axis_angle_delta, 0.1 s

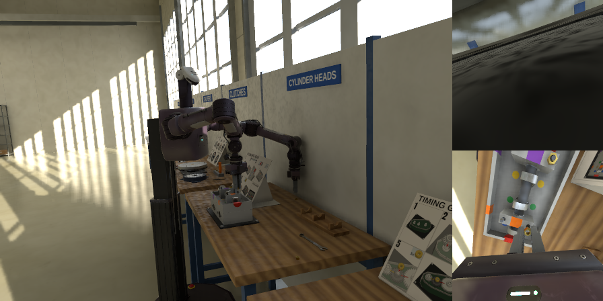R 325 -65 172, -1 0 -100, 61 80 0, 12. L 595 285 64, 0 0 -100, 14 -99 0, 26. Base. Camera 697 -1632 579, -26 96 -13, 97 25 -6

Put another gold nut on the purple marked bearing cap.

right position: -0.1 -0.1 0.0; gripper: 0.0
left position: 0.0 0.4 -0.7; rotation: -0.01 0.01 1.00 3.5
base: 0.0 0.0 0.0
